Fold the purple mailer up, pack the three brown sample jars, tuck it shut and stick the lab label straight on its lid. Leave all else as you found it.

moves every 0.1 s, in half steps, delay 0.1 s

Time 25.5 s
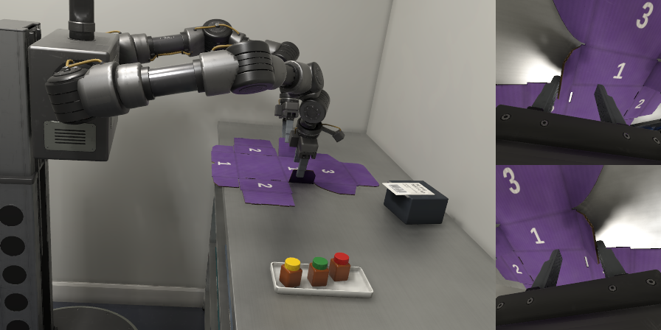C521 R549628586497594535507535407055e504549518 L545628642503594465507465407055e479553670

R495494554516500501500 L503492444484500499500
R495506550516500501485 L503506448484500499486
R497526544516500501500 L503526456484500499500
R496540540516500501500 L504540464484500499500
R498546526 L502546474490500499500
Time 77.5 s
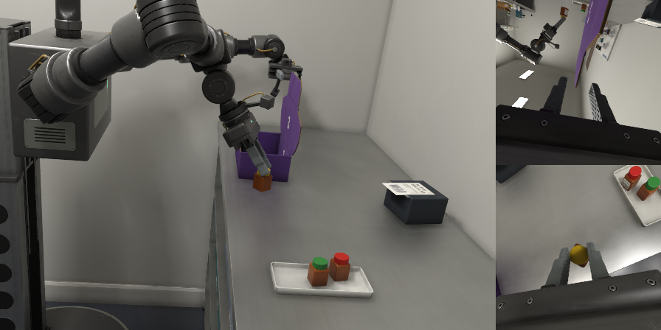C521 R520605514557582492486500401028e469523467 L540574644506500400600502506036e471562684

R488498633500482500500e525474613
R492498633500480500500e524488605
R498500630500480500500e522496601
R504500630502478500500e520502595
R508500632502478500500e515508589
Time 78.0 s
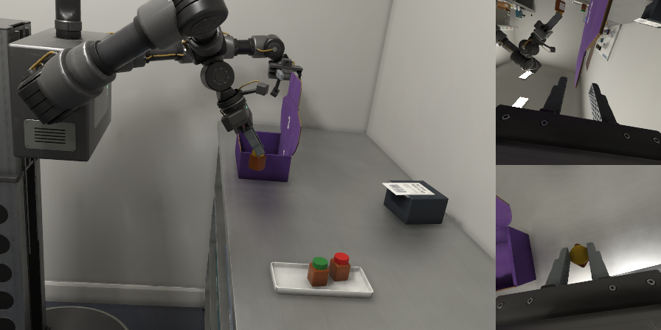C521 R518605547557582501502499400028e476517495 L540574644506500400600502506036e471563684

R512498632502476500500e517518583
R514500631500476500500e517528581
R516498631500474500500e513526581
R516500629500476500500e507524584
R516498629502476500500e501522584
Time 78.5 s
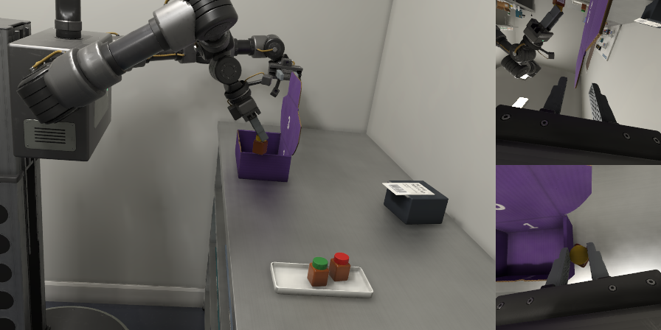C521 R521605579556582512522500402028e480521517 L540574644506500400600502506036e471563684

R516498631502476498500e495524584
R516500631502474498500e491528587
R518502629500476498500
R518518623500476500500
R515542609502480500500
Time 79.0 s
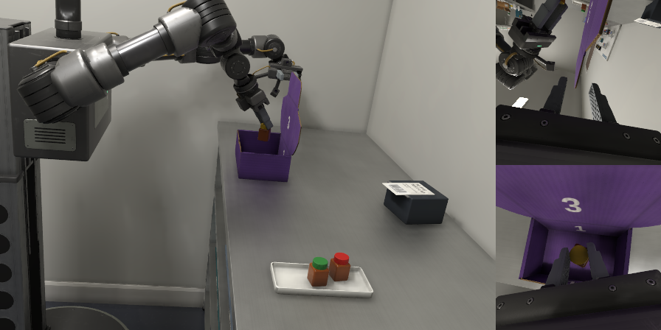C521 R525605611552582523541500409028e479528539 L540574644506500400600502506036e471563684

R510580572502486498500
R506604532
R502598504
R502570496
R502534496
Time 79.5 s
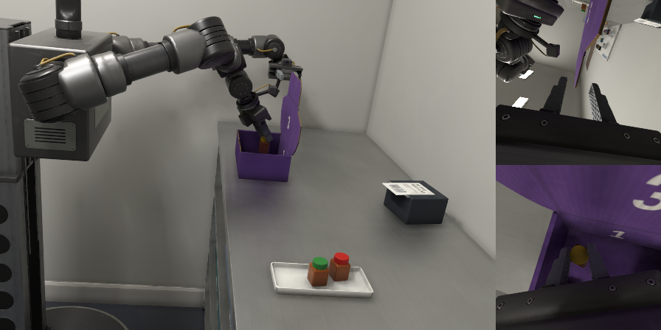C521 R527623628550582529550500414028e480543552 L540574644506500400600502506036e471563684

R500512498500500500515
hold
hold
hold
hold
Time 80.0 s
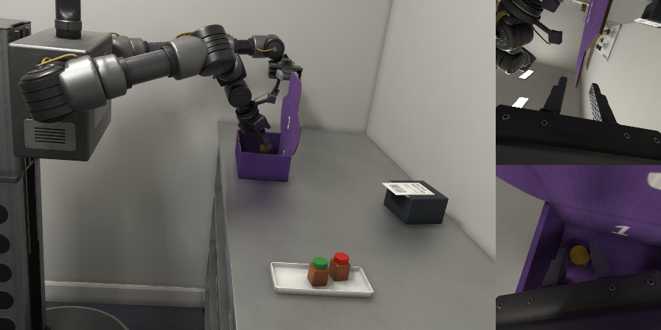C521 R528628627550582529550500414043e481547552 L540574644506500400600502506036e471563684

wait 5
R500500498
hold
hold
hold
R500450498
R502402492
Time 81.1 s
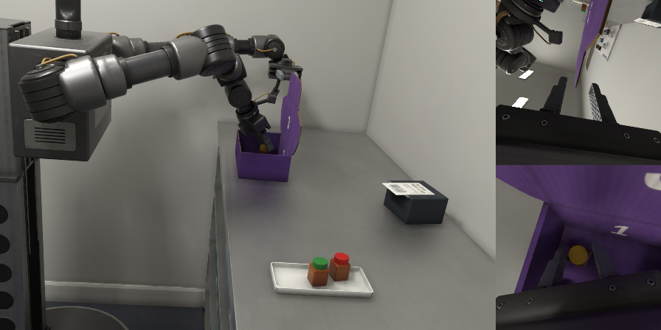C521 R528628627550582529550500414043e481546552 L540574644506500400600502506036e471563684

R502388462500506500500
R500420426500512500500
R504456394500520500500
R506482375500522502500
R506498367500524502500
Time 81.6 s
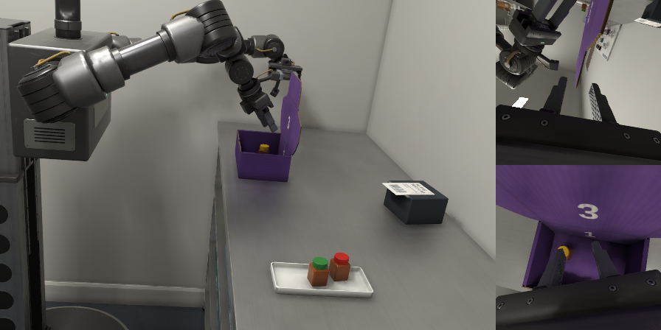C521 R528608612553582524542500409043e481532540 L540574644506500400600502506036e471563684

R506500365500524500500
R504500366498524500500e506478407
R504500366498524500500e502480408
R504500366500524500500e498482408
R506500365500524500500
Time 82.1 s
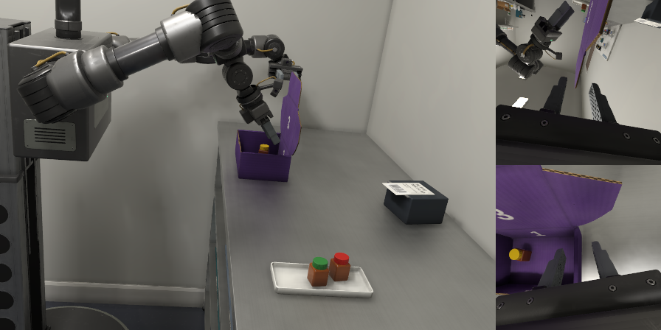C521 R529608579556582514524500403043e484527517 L540574644506500400600502506036e471563684

R506500367498524502500
R506498367498522502503
R508498367498522500500
R510500367500520500500e480500401
R510502369500520500500e476504403
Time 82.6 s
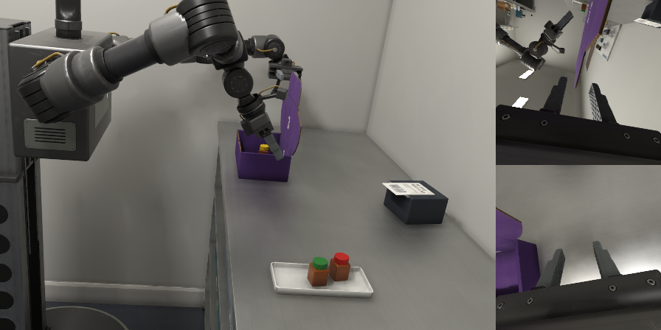C521 R530607547558582503504500400046e482526493 L540574644506500400600502506036e471563684

R512504367500518500500e472510402
R514504367500518500500e468516402
R516504369500516500500
R516502369498516500500
R516502369498518500500
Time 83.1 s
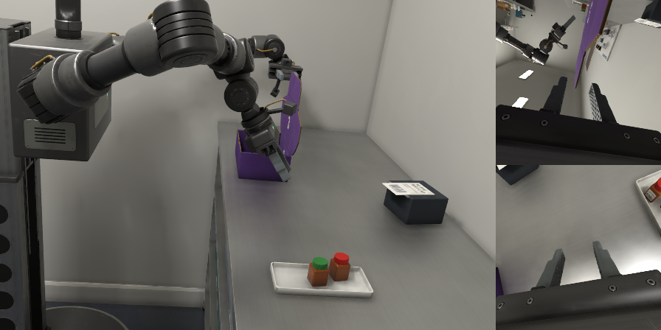C521 R534608514557582495490501401046e474529468 L540574644506500400600502506036e471563684

R514502369500518500500e455524419
R514504369500516500500e453526423
R516504369500516500500e451528427
R516504369500516500500e454530435
R516506369500518500500
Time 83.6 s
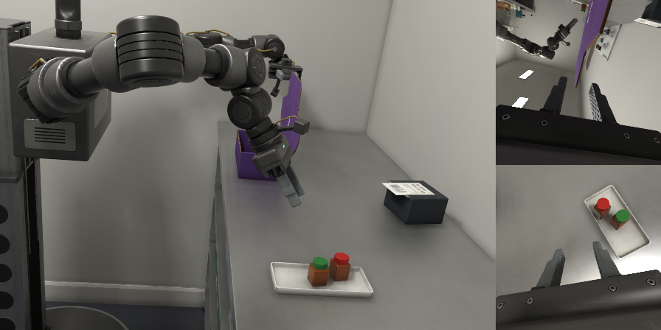C521 R537609482556582487476500403046e463535448 L540574644506500400600502506036e471563684

R518510375498516500500
R526534398498512500500e484550465
R534550428498508500500e503550482
R526544462
R513518487500502498500
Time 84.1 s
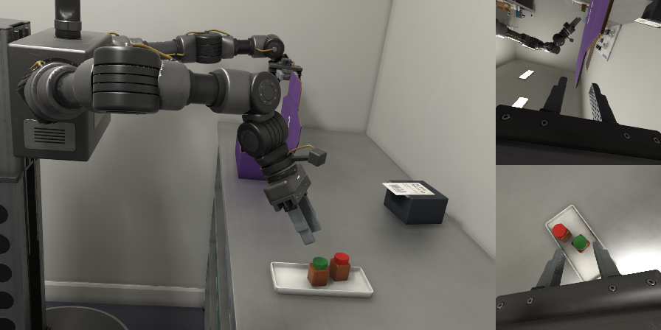C521 R544617456553582480466500406046e457547437 L540574644506501400600502506036e471562684

hold
hold
hold
hold
hold
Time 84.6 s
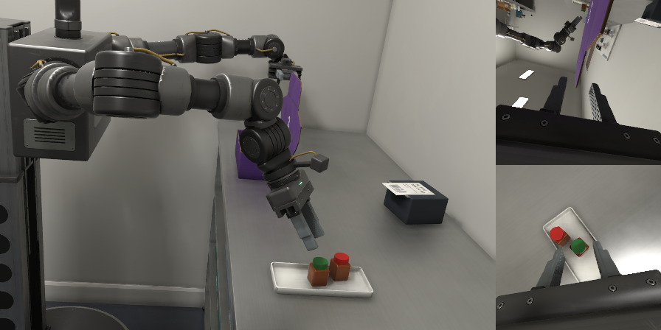C521 R544617456554582480466500406046e457547437 L540574644506500400600502506036e471563684

R500502502
hold
R500500502
hold
hold
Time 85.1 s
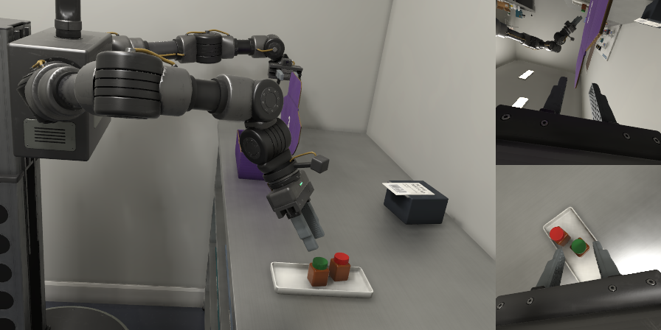C521 R544618457554582480466500406046e457547437 L540574644506500400600502506036e471563684

hold
R506512498
R512526495e510520501
R516536495e512532499
R516536495
R516534493
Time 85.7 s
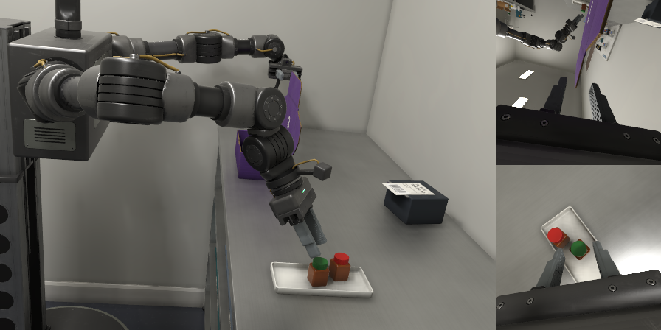C521 R546622456554582480466500406046e459551437 L540574644506500400600502506036e471562684

R514530495
R508520498
hold
hold
R500498500500500500478
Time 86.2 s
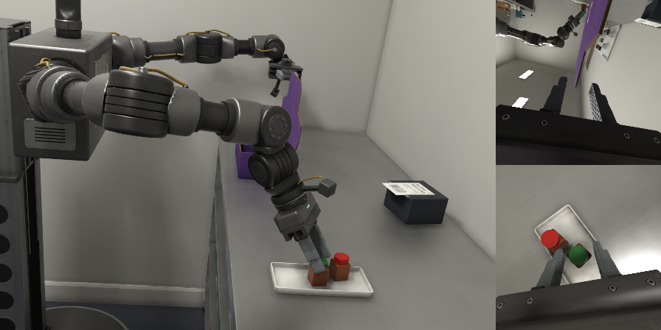C521 R549628455554582480466500406046e461554438 L540574644506500400600502506036e471562684

hold
hold
hold
hold
hold
R498494500500500500495
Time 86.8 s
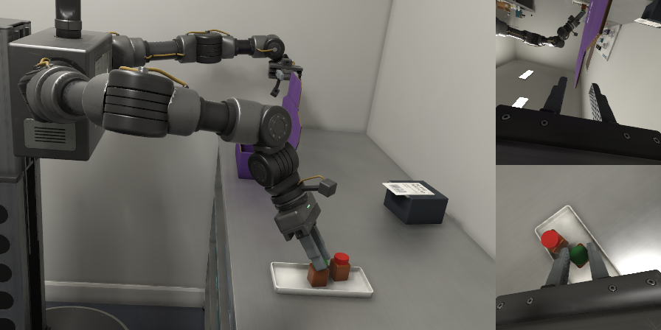C521 R549628455554582480466500406028e461554438 L540574644506500400600502506036e471562684

R496470502
R492442504
R486424505
R484424505
R488450503
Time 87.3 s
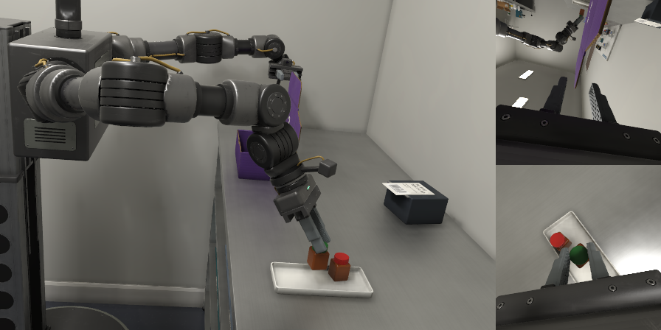C521 R547617456554582480466500406028e459550438 L540574644506500400600502506036e471562684

hold
hold
hold
hold
R476470528500498500500
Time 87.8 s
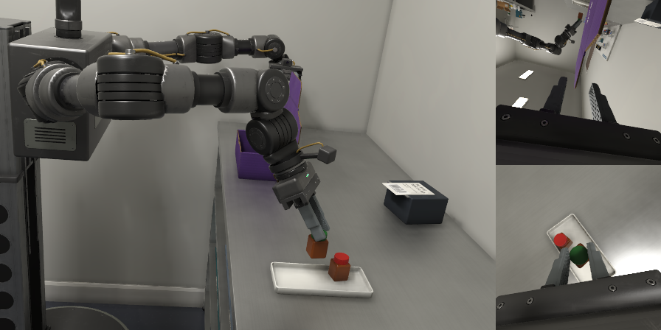C521 R546613456554582480466500406028e458548438 L540574644506500400600502506036e471562684

R455446559500494500500
R456450593500490500500e503458520
R469476616500486500500e524462539
R482496629500484502500e537454556
R486502631500484502500e542454564
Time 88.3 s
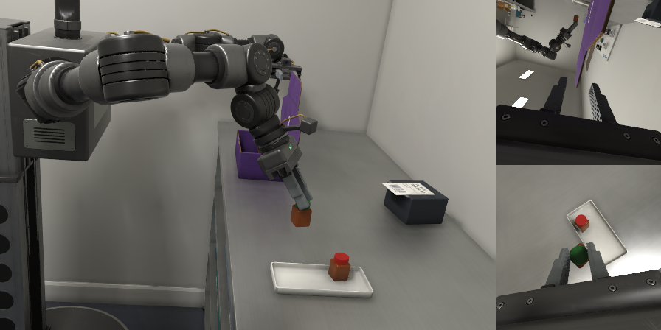C521 R538605475556581484473500404028e459541441 L540574644506500400600502506036e471563684

R486500629500484500500e542458570
R482500629500484500500e545468573
R482498631500482500500e545472577
R482500631500482500500e545474583
R484500629500484500500e541478586
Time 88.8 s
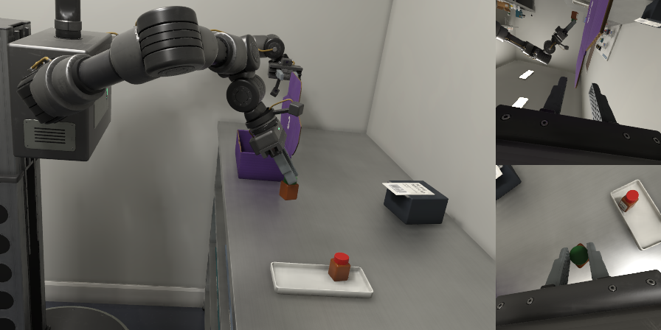C521 R535605507557582492486500401028e470532458 L540574644506500400600502506036e471563684

R484500627502484502500e538482590
R484500629502484502500e534484594
R484498631500482500500e530484598
R486500631500482498500e526488601
R490500629500482500500
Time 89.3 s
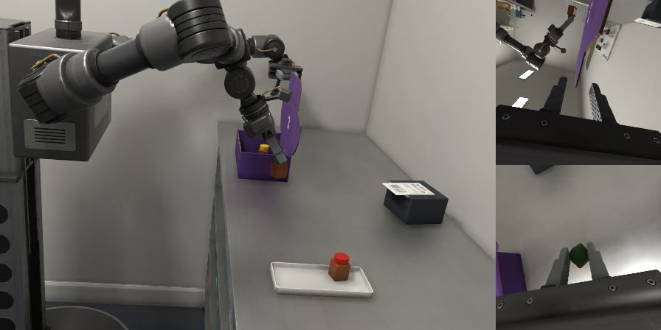C521 R531605538557582500500500400028e479527481 L540574644506500400600502506036e471563684

R492500629502480500500
R494498629502480500500
R494498629500480500500
R494500629500480500500e504504598
R496500632500478500500e500504596
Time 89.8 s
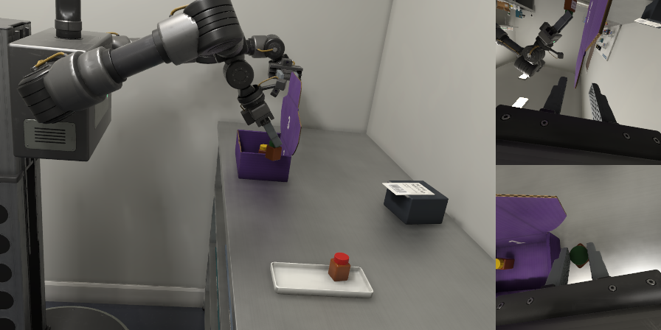C521 R530605570556582509516500401028e484527505 L540574644506501400600502506036e471563684

R496498628502478498500
R496498628502478498500
R496504626500480500500
R497520620500480500500
R497544608500482500500
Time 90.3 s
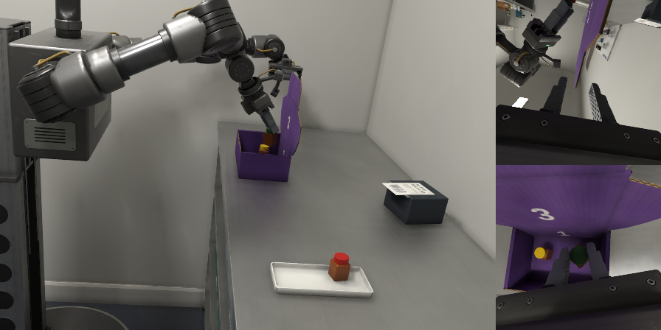C521 R529606602554582519534500406028e483530529 L540574644506500400600502506036e471562684

R498582568502488498500
R500606530
R502598502
R500568496
R498532498
